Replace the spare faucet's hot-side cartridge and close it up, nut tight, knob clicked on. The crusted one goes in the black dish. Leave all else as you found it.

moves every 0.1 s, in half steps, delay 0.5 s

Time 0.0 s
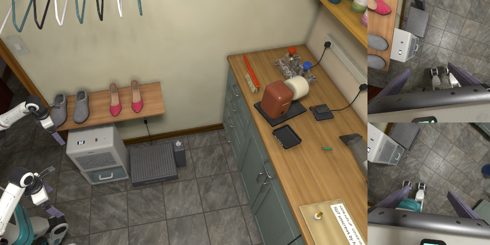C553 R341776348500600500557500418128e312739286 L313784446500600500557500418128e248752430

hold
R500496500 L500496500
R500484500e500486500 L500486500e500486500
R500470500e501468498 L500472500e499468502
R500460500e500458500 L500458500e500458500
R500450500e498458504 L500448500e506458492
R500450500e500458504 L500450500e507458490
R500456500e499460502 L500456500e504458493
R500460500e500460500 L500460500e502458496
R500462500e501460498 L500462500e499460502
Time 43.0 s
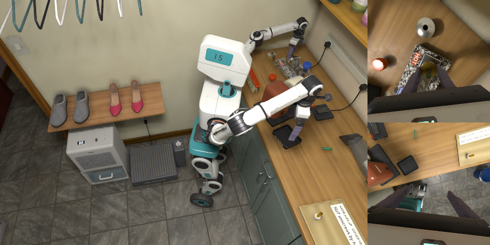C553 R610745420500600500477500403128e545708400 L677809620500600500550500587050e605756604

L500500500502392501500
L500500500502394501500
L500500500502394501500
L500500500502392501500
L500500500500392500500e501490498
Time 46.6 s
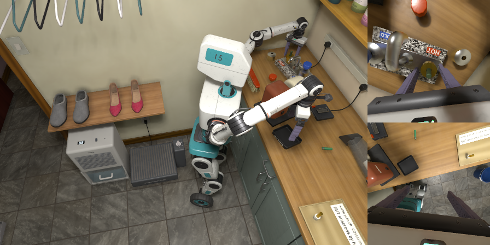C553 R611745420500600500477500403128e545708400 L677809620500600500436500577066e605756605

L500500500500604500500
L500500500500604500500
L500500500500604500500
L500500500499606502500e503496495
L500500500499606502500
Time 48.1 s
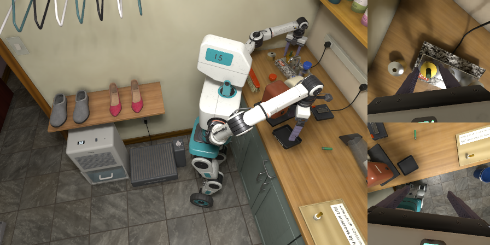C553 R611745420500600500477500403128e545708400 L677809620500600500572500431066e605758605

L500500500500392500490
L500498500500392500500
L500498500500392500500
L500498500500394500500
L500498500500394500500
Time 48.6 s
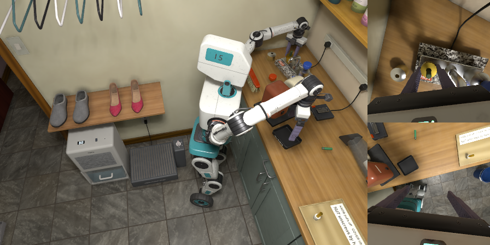C553 R611745420500600500477500403128e545708400 L677809620500600500572500431050e605757605

L501498498500392500500e502492496
L501498498500392500500
L500498500500394500500
L500498500500394500500
L500498500500392500500
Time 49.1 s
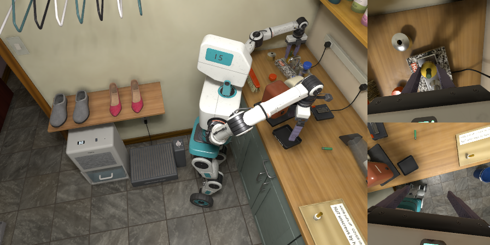C553 R611745420500600500477500403128e544708400 L677809620500600500596500526050e605757605

L500496500500392500500
L500496500500394500500
L500496500500394500500e502490496
L500496500500392500500
L500496500500392500500
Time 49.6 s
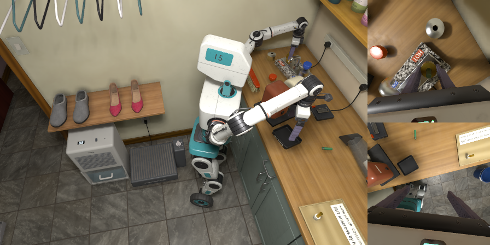C553 R611745420500600500477500403128e545708400 L677809620500600500527500596050e605756605

L500496500500394500500
L500496500500394500500
L500496500500392500500
L500496500500392500500
L500494500500394500500
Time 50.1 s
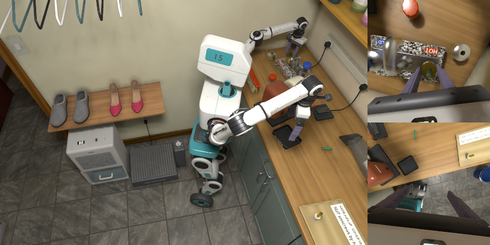C553 R611745420500600500477500403128e545708400 L677809620500600500431500573050e604755604

L500494500500394500500e503490495
L500494500500392500500
L500494500500392500500
L500494500500394500500
L500494500500400500500
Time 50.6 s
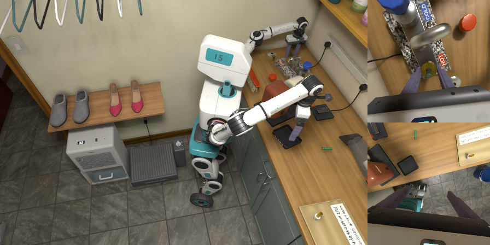C553 R611745420500600500477500403128e545708400 L677809620500600500402500479050e605756604

L500494500500438500500
L500494500500480500500
hold
L500494500500500500500
hold
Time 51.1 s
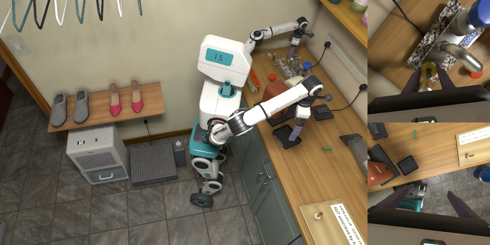C553 R611745420500600500477500403128e545708400 L677809620500600500467500405050e605755604

L500500500
hold
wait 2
L500496500500504500517
L500494500500516500500
L500494500500552500500
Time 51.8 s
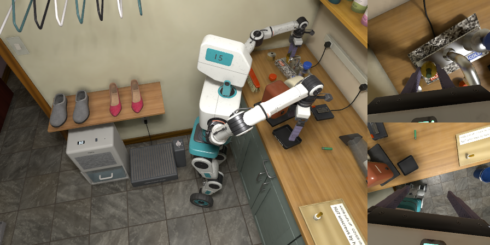C553 R611745420500600500477500403128e545708400 L677809620500600500495500400050e605755604

L500494500500586500500
L500496500500602500500
L500502500500606500500
L500502500500606500500
L500502500500604500500
L498500499500604500500
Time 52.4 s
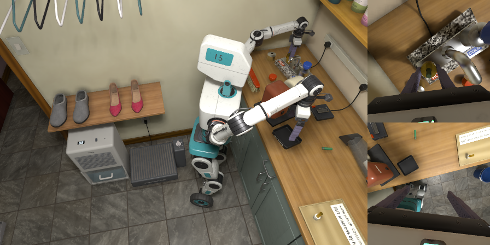C553 R611745420500600500477500403128e545708400 L677809620500600500477500403056e605755604

L499500502500606500500
L500502500500606500500e498496499
L500502500500604500500
L500500500500604500500
L500500500500606500500
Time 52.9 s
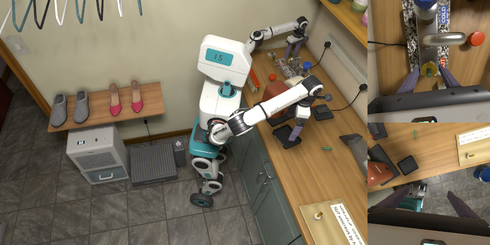C553 R611745420500600500477500403128e545708400 L677808620500600500406500467067e605756604

L500500500500606500500
L500500500500604500500
L500500500500604500500
L500500500500604500500
L500500500498604499500
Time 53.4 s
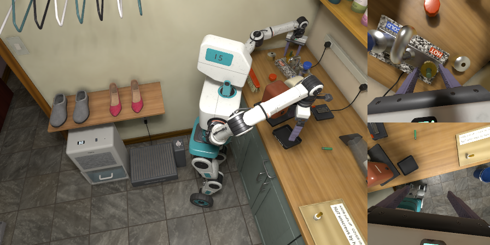C553 R611745420500600500477500403128e545708400 L677808620500600500422500562067e605756604

L500502500498606499500
L500502500500606500500e498496499
L500500500500604500500
L501498498500604500500
L500500500500606500500
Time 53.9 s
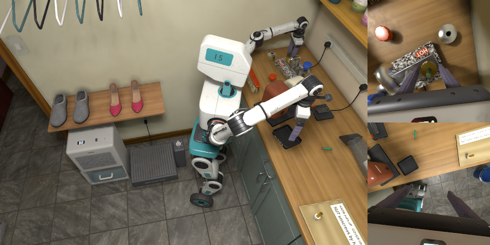C553 R611745420500600500477500403128e545708400 L677808620500600500511500599067e605757604

L499502502500606500500
L499502502500604500500
L500500500500604500500
L500500500500604500500
L500500500500606500500
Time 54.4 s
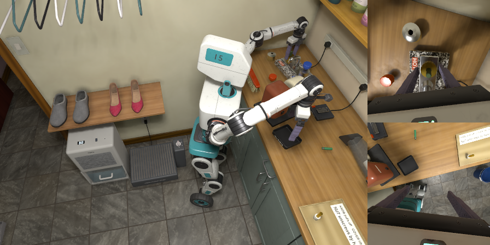C553 R611745420500600500477500403128e545708400 L677809619500600500590500544067e605757604

L500500500500600500460e500496500
L500500500500568500460
L501500498500526500460
L500500500500466500500
L502500501500416500460
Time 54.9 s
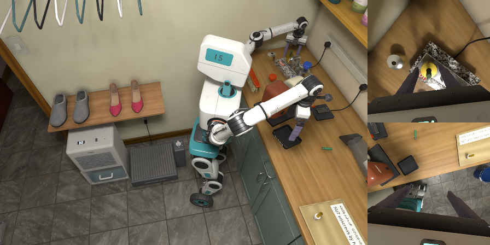C553 R611745420500600500477500403128e545708400 L677809620500600500585500447067e605758605

L500498500500396500490
L500498500500394500490
L500498500500394500490
L500498500500392500500e499492497
L500498500500392500500
